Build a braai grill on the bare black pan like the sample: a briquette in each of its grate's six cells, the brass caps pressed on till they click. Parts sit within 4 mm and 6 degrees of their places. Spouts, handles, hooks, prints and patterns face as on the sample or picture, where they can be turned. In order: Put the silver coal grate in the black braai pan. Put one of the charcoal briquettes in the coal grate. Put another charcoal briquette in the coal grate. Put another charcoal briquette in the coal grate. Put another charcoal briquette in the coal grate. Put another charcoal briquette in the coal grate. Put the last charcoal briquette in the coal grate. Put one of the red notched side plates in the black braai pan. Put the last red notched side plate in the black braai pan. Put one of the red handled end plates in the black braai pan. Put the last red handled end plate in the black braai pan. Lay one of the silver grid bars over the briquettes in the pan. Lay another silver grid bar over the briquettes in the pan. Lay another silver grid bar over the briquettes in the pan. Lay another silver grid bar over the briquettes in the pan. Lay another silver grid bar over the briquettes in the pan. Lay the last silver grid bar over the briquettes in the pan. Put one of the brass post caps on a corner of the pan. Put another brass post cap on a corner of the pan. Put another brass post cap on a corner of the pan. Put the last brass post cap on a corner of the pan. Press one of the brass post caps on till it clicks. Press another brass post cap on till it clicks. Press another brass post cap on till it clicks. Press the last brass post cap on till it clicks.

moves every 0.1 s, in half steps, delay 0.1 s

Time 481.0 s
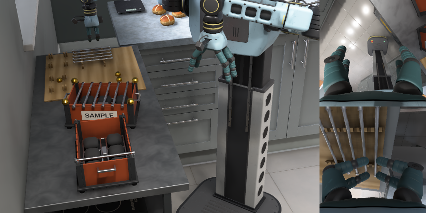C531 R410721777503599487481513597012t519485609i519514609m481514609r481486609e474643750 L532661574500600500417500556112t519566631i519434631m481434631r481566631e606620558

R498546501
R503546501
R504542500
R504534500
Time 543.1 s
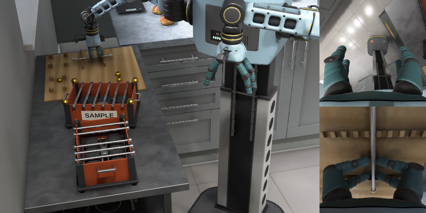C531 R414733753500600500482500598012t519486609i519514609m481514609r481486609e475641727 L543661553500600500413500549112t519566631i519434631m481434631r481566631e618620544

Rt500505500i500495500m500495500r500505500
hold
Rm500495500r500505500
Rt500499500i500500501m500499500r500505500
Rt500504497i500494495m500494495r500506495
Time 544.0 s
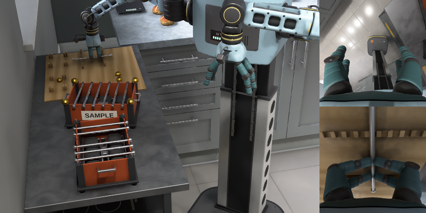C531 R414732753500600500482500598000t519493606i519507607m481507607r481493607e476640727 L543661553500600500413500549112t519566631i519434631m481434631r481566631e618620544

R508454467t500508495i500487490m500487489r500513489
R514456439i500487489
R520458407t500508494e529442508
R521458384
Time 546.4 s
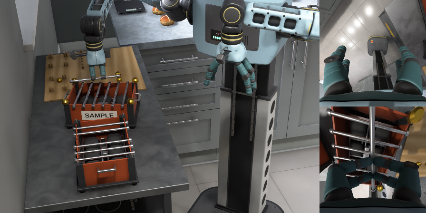C531 R435700631500600501482499598000t519493607i519507607m481507607r481493607e451629704 L543661553500600500413500549112t519566631i519434631m481434631r481566631e618619544

R528502358
R529504359
R529506359
R529508359e484594355
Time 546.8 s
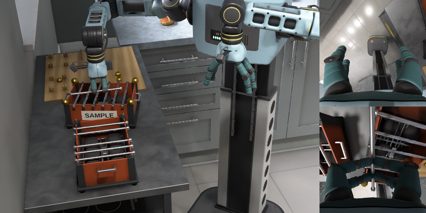C531 R438700611500600501483499598000t519493607i519507607m481507607r481493607e443645689 L543661553500600500413500549112t519566631i519434631m481434631r481566631e618619544

R529510359498500501500e497572353
R529512359
R529514359
R528514362
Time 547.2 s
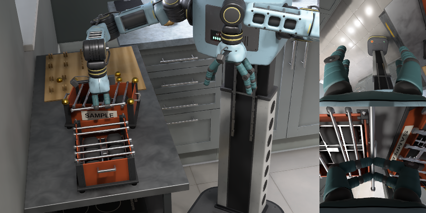C531 R442702587501600501483499599000t519493607i519507607m481507607r481493607e442659665 L543661553500600500413500549112t519566631i519434631m481434631r481566631e618619544

R525516373
R522516390
R515522420
R509524453
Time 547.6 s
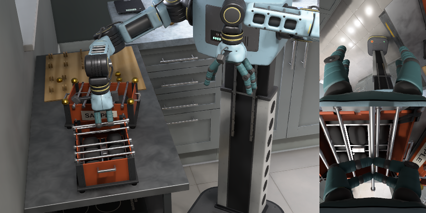C531 R446705566501600501483499599000t519493607i519507607m481507607r481493607e447662643 L543661553500600500413500549112t519566631i519434631m481434631r481566631e618619544

R504520478
hold
hold
R499500503
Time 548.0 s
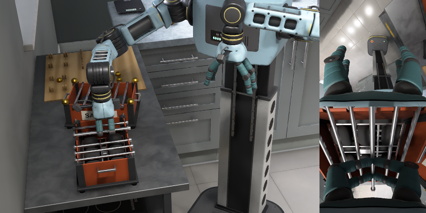C531 R447708561500600501483500598000t519493607i519507607m481507607r481493607e450663637 L544661553500600500413500549112t519566631i519434631m481434631r481566631e618619544

hold
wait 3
R500498504
hold
hold
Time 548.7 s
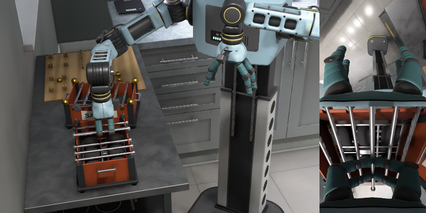C531 R447709562500600500483500598000t519493607i519507607m481507607r481493607e450663638 L544661553500600500413500549112t519566631i519434631m481434631r481566631e618619544

hold
hold
R501506502
R502514504
R502520504
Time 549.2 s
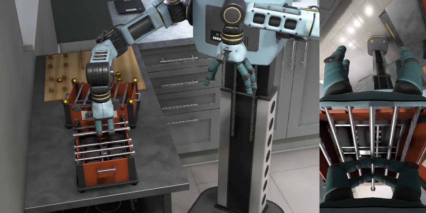C531 R447710562500600500483500598000t519493607i519507607m481507607r481493607e450663638 L544661553500600500413500549112t519566631i519434631m481434631r481566631e618619544

R502520504
R501518502
R503516501
R503512501
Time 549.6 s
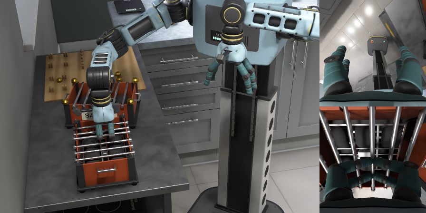C531 R447713562500600500483500598000t519493607i519507607m481507607r481493607e450665638 L543661553500600500413500549112t519566631i519434631m481434631r481566631e618619544

hold
hold
R502498504
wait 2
Rt500504497i500493495m500493495r500507495
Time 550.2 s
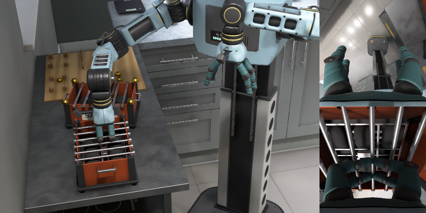C531 R447714562500600500483500598000t519493607i519507607m481507607r481493607e450665638 L544661553500600500413500549112t519566631i519434631m481434631r481566631e618619544

Rt500500499i500501500m500501500r500500499
Rt500498500i500502500m500502500r500498500
Rt500496500i500504500m500504500r500496500
Rt500495500i500504500m500504500r500495500
Rt500497500
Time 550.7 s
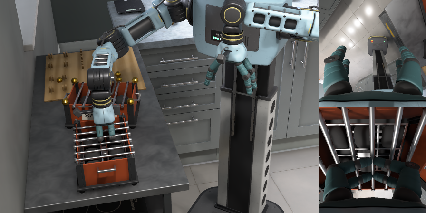C531 R447714562500600500483500598004t519490607i519510607m481510607r481490607e450665638 L544661553500600500413500549112t519566631i519434631m481434631r481566631e618619544

Rt500498501i500503501m500503501r500497501
Rt500498501
R501492502t500498502r500498502
R501478502i500502501m500501501
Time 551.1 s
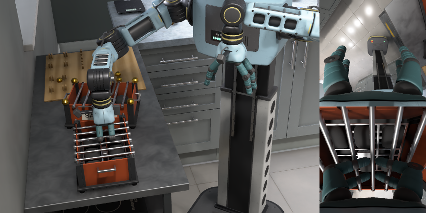C531 R447714562500600500483500598010t519487608i519513608m481513608r481487608e450665638 L544661553500600500413500549112t519566631i519434631m481434631r481566631e618619544

R501462502m500501501
R503450501i500501501
R503446501
R503454501
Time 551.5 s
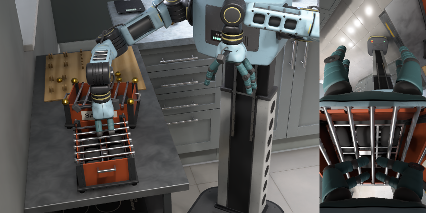C531 R447708562500600500483500598012t519486609i519514609m481514609r481486609e450663638 L544661553500600500413500549112t519566631i519434631m481434631r481566631e618619544

R501468502
R501482502
hold
hold
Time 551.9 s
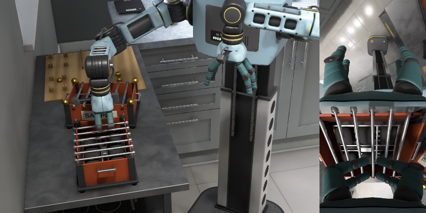C531 R447703562500600500483500598012t519486609i519514609m481514609r481486609e449661638 L544661553500600500413500549112t519566631i519434631m481434631r481566631e618619544

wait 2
Rt500494508i500506508m500506508r500494508
Rt500479519i500521519m500522519r500478519
Rt500462522i500540522m500540522r500460522
Rt500456514i500542516m500542516r500458516
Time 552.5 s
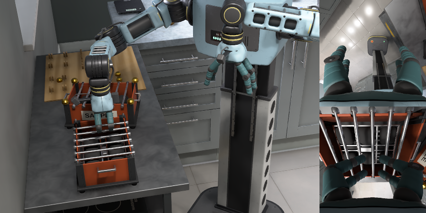C531 R447703562500600500483500598049t519466627i519531626m481531626r481468626e449661637 L544661553500600500413500549112t519566631i519434631m481434631r481566631e618619544

Ri500535505m500535505r500465505
Rm500520500
Rt500495499
Rt500498499r500497499
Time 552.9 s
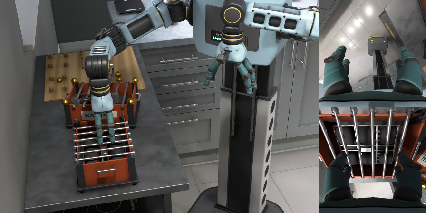C531 R447703562500600500483500598112t519435632i519565631m481565631r481435631e449661637 L544661553500600500413500549112t519566631i519434631m481434631r481566631e618619544

R502496504t500505500i500494500m500494500r500506500
R502482504499502498500t500511500i500488500m500488500r500512500
R499466507t500511500i500488500r500512500
R490462525500508500500t500510499i500489499m500490499r500511499
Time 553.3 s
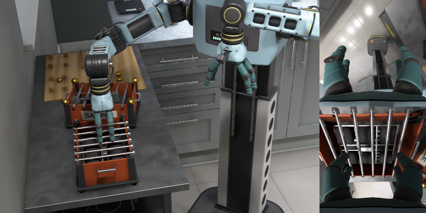C531 R447701562501600500483500599096t519444632i519556631m481557632r481444631e449660638 L544661553500600500413500549112t519566631i519434631m481434631r481566631e618619544

R480468548500514500500t500510500i500489500m500490500r500511500
R466480578500524500500t500511500i500488500m500489500r500511500
R454490602500532500500t500512500i500488500m500488500r500512500
R446496618500536500500t500511500i500488500m500489500r500512500
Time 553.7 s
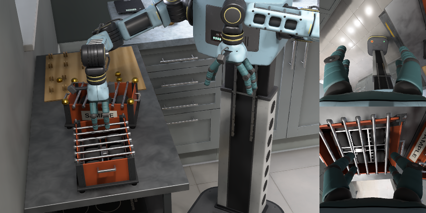C531 R442697572500600499495501600071t519457631i519543631m481545631r481456631e445659648 L544661553500600500413500549112t519566631i519434631m481434631r481566631e618619544

R443498626502540499500t500511500i500488500m500489500r500512500
R444498628502540499500t500512500i500488500m500489500r500512500
R442500628502540499500t500512500i500488500m500488500r500512500
R442498628502540499500t500505500i500495500m500489500r500505500
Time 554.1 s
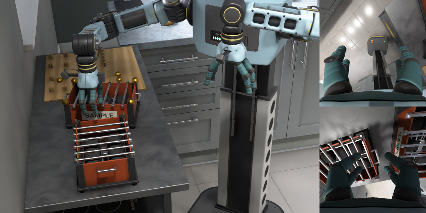C531 R432697593501600499517501599043t519471631i519530631m481533631r481469631e441656668 L543661553500600500413500549112t519566631i519434631m481434631r481566631e618619544

R442498628502540499500t500505500i500495500m500495500r500505500
R442498628502540499500t500502499m500498499
R444498628503540501500t500507498i500491498m500493498r500510498
R444498628501540502500t500501500i500499500m500498500r500501500
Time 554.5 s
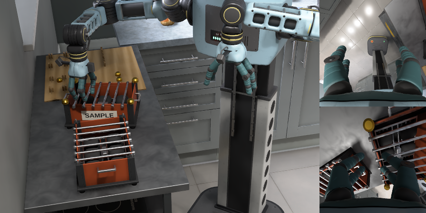C531 R422697614501600499540500592033t519476631i519525631m481526631r481475631e443646688 L543661553500600500413500549112t519566631i519434631m481434631r481566631e618619544

R444496628501540502500t500505499i500493498m500492498r500507498
R443496626500540500500t500498501i500502501m500501501r500498501
R443496626502540499500
R443498626502540499500i500503501r500497501
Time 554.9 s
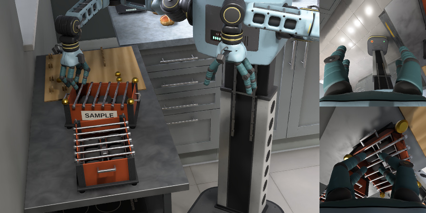C531 R412697635501600499560500580030t519477631i519523631m481523631r481477631e449631701 L543661553500600500413500549112t519566631i519434631m481434631r481566631e618620544

R444502628501540502500
R444506628501540502500
R446512627501540502500
R445522625503542501500
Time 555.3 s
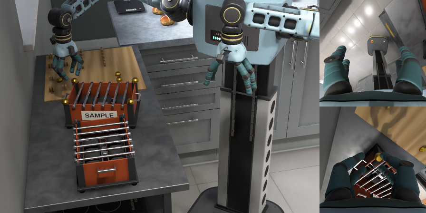C531 R403698653501600499575500566032t519476631i519524631m481524631r481476631e454625706 L543661553500600500413500549112t519566631i519434631m481434631r481566631e618620544

R446532622503542501500
R447542619503542501500
R447550617501540502500
R450556613501540502500
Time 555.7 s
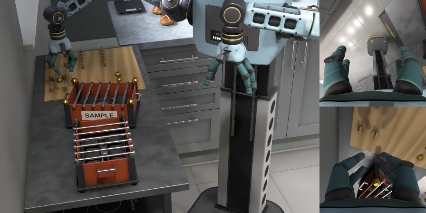C531 R392705676501600499590500544032t519476631i519524631m481524631r481476631e456623708 L543661553500600500413500549112t519566631i519434631m481434631r481566631e618620544

R452562612501540502500
R456560603503536501500
R462558589503532501500
R474550563503522501500
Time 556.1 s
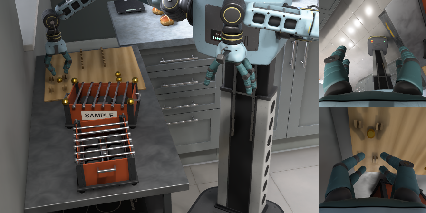C531 R384715693501600499597499524032t519476631i519524631m481525631r481476631e453629706 L543661553500600500413500549112t519566631i519434631m481434631r481566631e618620544

R484540540501514502500
R494526519
R501512506501504502500
hold
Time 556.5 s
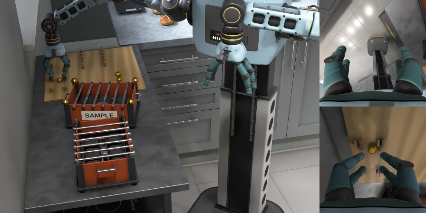C531 R381720698500600499598500517032t519476631i519524631m481525631r481476631e451633704 L543661553500600500413500549112t519566631i519434631m481434631r481566631e619620544

hold
hold
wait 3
R504498498
hold
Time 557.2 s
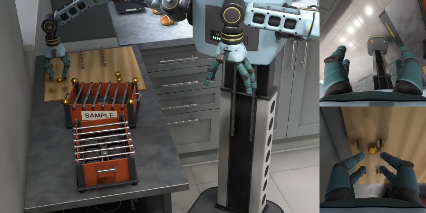C531 R381720698500600500599500517032t519476631i519524631m481525631r481476631e451633704 L543661553500600500413500549112t519566631i519434631m481434631r481566631e618620544

hold
hold
R503512501
R502524499
R502536499
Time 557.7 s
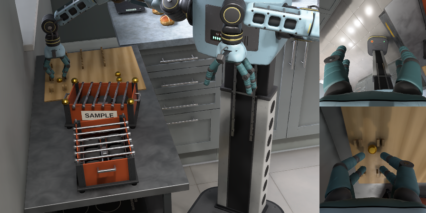C531 R381721698500600500599500517032t519476631i519524631m481525631r481476631e450634703 L543661553500600500413500549112t519566631i519434631m481434631r481566631e618620544

R503540501
R503536501
R503532501
hold
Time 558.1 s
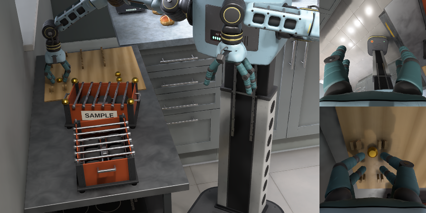C531 R381728698500600500599500517032t519476631i519524631m481525631r481476631e449637702 L543661553500600500413500549112t519566631i519434631m481434631r481566631e618620544

hold
R503502501
hold
R503502501
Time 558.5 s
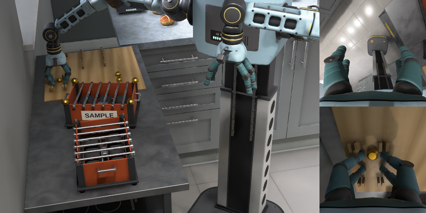C531 R381730698500600500599500517032t519476631i519524631m481524631r481476631e449638701 L544661553500600500413500549112t519566631i519434631m481434631r481566631e618620544

hold
Rt500505500i500495500m500495500r500505500
hold
Rt500505500i500495500
Rt500505500i500495500m500494500r500505500
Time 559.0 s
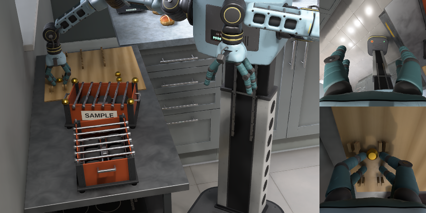C531 R381730698500600500599500517025t519479631i519521631m481522631r481478631e449638701 L544661553500600500413500549112t519566631i519434631m481434631r481566631e618620544

Rt500505500i500495500r500505500
Rt500501500i500499500m500494500r500505500
Rm500494500r500505500
Rm500494500r500505500
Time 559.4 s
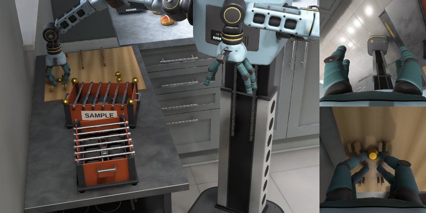C531 R381729698500600500599500517022t519481632i519520632m481517631r481484631e449638701 L544661553500600500413500549112t519566631i519434631m481434631r481566631e618620544

Rm500494500r500505500
Rm500494500r500505500
Rm500494500r500505500
Rm500494500r500505500
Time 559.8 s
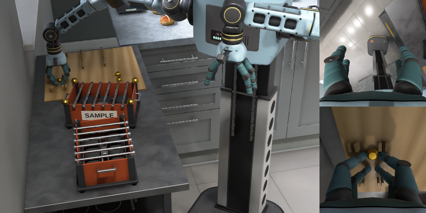C531 R381729698500600500599500517023t519481632i519519631m481511631r481490631e449638701 L544661553500600500413500549112t519566631i519434631m481434631r481566631e618620544

Rm500494500r500505500
Rt500502499i500498499m500498499r500501499
Rt500505498i500492497m500496497r500505497
Rt500507497i500490496m500494496r500507496
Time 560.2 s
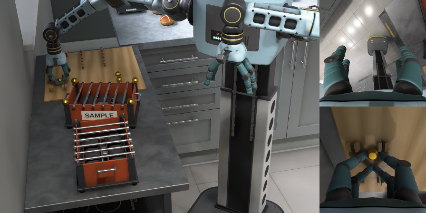C531 R381730698500600500599500517022t519481631i519519631m481508631r481493631e449638701 L544661553500600500413500549112t519566631i519434631m481434631r481566631e618620544

R502492499t500506498i500490497m500493497
R505472497500498500500i500491498
R515448486500494500500t500504499i500493498m500495498r500504498
R529428465500486500500t500503500i500495499m500497499r500502499
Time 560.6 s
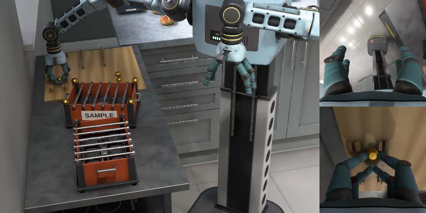C531 R382727697500600500598500518020t519482630i519518631m481507630r481494630e450635703 L543661553500600500413500549112t519566631i519434631m481434631r481566631e618620544

R545414448500478500500e538440539
R555406432500472500500
R560404424500470500500t500504499i500494498r500504499
R563404421499468498500i500492497m500495498
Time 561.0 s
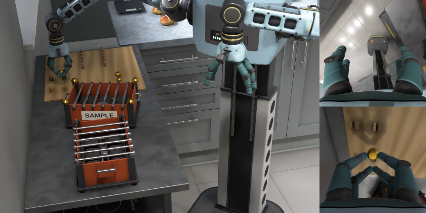C531 R388714689500600500596500529021t519482631i519519631m481507630r481494630e454627707 L544661553500600500413500549112t519566631i519434631m481434631r481566631e619619544

R567408416499468498500t500505498i500491497r500506498
R571414410499468498500t500506498m500494497r500506497
R575426405499466498500
R579438399499466498500
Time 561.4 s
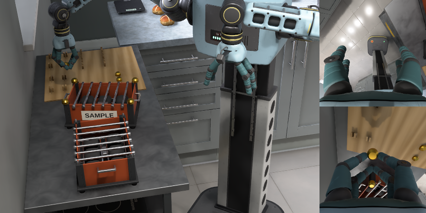C531 R400698673499600501588500548020t519482631i519518631m481507630r481494630e461617711 L543661553500600500413500549112t519566631i519434631m481434631r481566631e618619544

R581454395499466498500
R584470392497466499500e495500496
R586482391497468499500e484514490
R588490387497468499500
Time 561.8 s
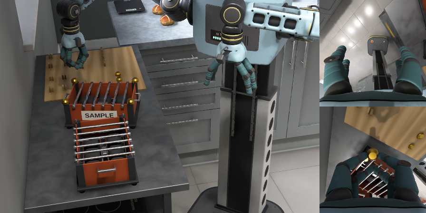C531 R412692657499600501578500563020t519482631i519518631m481506630r481494630e462615711 L543661553500600500413500549112t519566631i519434631m481434631r481566631e618619544

R588494387499468498500
R588498387499468498500
R588500387499468498500
R588500387497468499500
